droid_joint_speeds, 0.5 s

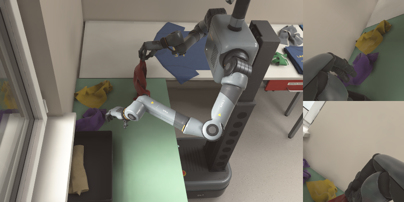R joints -7 49 -37 144 -20 -65 62, 460 -155 1068, 44 4 -89, 89 3 45, 0, tips 14 41 123, 23 45 123, 6 54 125, -13 48 121. L joints 22 47 -30 100 61 -53 -14, 603 200 936, 7 -6 -100, -70 70 -9, 68, tips 17 -4 124, 27 -89 125, 6 -89 124, -16 -89 121. Torso joints 761. Base. Camera 612 1204 2133, -11 -69 -72, -99 8 8

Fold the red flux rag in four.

[0.32, -0.12, -0.06, -0.03, -0.01, 0.00, -0.11, 1.00, 0.000, 0.000, 0.000, 0.000, 0.000, 0.000, 0.000, 0.000, 0.000, 0.000, 0.000, 0.000, 0.00, 0.00, 0.00, 0.00, 0.00, 0.00, 0.00, 0.29, 0.000, 0.000, 0.000, 0.000, 0.000, 0.000, 0.000, 0.000, 0.000, 0.000, 0.000, 0.000, 0.000, 0.000, 0.000, 0.000]
